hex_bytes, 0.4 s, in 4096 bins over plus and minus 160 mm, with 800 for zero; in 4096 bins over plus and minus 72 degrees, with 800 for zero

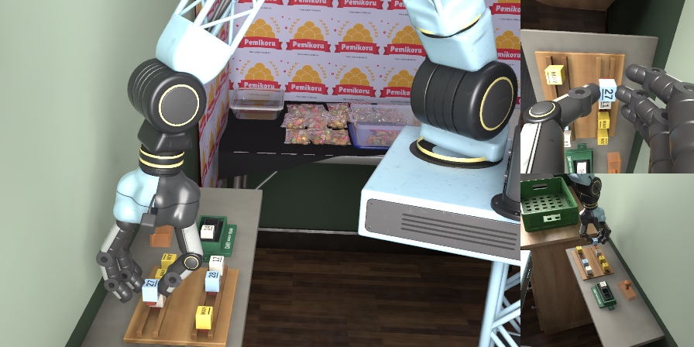R -148 512 832, -11 99 0, -99 -11 5, 16, tips 0 -20 176, 30 31 178, 0 19 179, -30 31 178. Camera 599, 1 38 92, 100 -2 0

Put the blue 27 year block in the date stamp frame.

41775C7B8800800800FCD800800800800800800800800800800800800
